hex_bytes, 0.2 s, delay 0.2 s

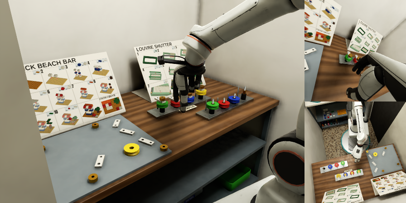R 108 380 833, 0 100 3, -5 -3 100, 64, tips 22 24 177, 34 109 178, 9 109 178, -14 57 94, -30 55 84. Base. Camera 1330, 0 41 91, 100 1 0

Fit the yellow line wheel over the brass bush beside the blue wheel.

9FF6A980580480E7B688A800800800800800800800800800800800800800800800800800800
